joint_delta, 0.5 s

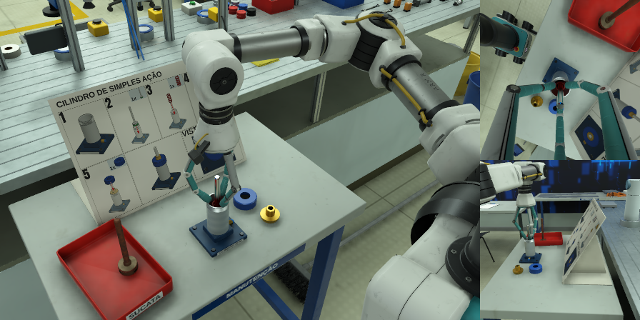R joints 110 27 -92 100 -78 93 -102, 478 -7 120, 0 0 -100, 99 -10 0, 24, tips 0 -18 198, 16 9 199, -16 9 199. Torso joints 272. Camera -2 392 742, 55 -53 -64, -68 -74 2

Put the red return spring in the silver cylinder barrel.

R518497513490519520497509t500495501i502501500m494503500
